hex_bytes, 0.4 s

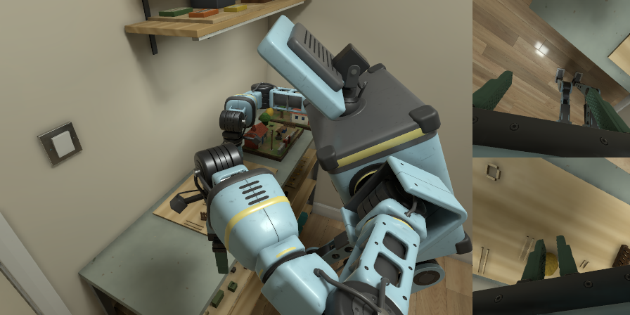R -31 637 862, 1 100 1, 17 1 -99, 18. L -42 497 406, 1 100 0, 9 0 100, 110. Base. Camera 741, -2 56 83, 100 4 0

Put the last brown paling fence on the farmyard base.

523B9F8E58037F3A12D6F800800800800800800000800800800
